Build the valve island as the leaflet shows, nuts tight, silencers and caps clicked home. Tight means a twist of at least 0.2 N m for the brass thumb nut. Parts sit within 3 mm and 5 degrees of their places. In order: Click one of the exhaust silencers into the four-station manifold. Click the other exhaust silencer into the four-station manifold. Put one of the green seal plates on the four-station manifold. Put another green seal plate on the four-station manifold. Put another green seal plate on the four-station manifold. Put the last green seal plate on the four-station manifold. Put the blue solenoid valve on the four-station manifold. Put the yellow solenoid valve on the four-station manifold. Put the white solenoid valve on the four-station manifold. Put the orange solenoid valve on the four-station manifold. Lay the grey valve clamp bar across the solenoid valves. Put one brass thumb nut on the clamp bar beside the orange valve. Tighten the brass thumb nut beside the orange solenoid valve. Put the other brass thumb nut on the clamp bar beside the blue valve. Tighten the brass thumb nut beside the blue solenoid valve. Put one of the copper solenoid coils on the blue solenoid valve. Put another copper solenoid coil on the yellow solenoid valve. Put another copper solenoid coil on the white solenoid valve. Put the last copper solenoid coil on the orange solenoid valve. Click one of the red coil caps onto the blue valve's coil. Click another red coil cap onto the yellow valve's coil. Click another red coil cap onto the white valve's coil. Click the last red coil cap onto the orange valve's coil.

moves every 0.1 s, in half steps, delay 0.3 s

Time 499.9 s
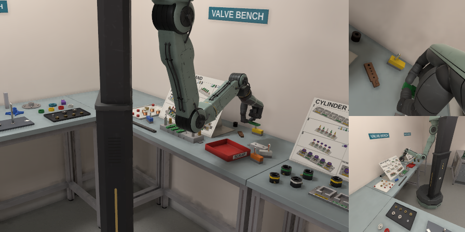C517 R590641664501600500575499566003t523539628i524570630m508554576r487552568e515610580

R430496487500462502500
R428496487498462502500
R428496489498464502500
R428496491500464502500
R428496491500464502500
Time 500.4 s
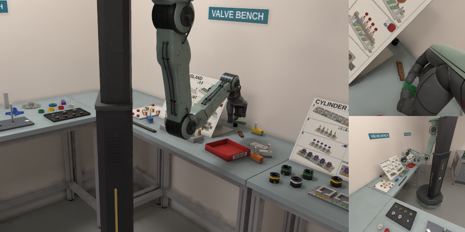C517 R570639660502600500548499588003t523539628i524570630m508554576r487552568e507613571

R429496493500464502500
R428496497500462502500
R426496500498462502500
R429494503500464500500
R430494507500464502500
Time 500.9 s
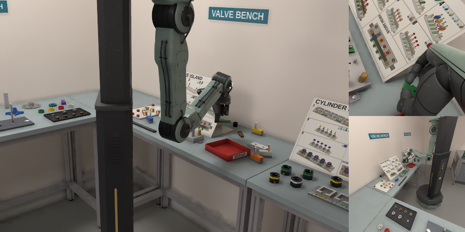C517 R550638658502600501515499599003t523539628i524570630m508554576r487552568e501614564

R428496509500464502500t500505498
R429498511500464502500
R429500513498462502500
R432510515498462502500
R435524514500464502500
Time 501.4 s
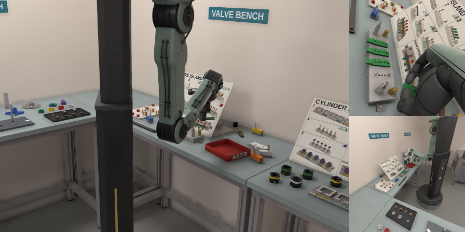C517 R531637660502600502481499598003t522539628i524569630m508554576r487552568e499614563

R449544511500464502500
R465558508500464502500
R483558506500468502500
R497550503502474502500
R500530500502484502500
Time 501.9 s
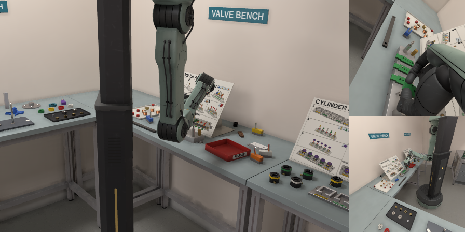C517 R515646663501600502448499585003t522539628i524569630m508554576r487552568e500614565

R500510498
hold
hold
R498502500498498500500
R498506500497494503500
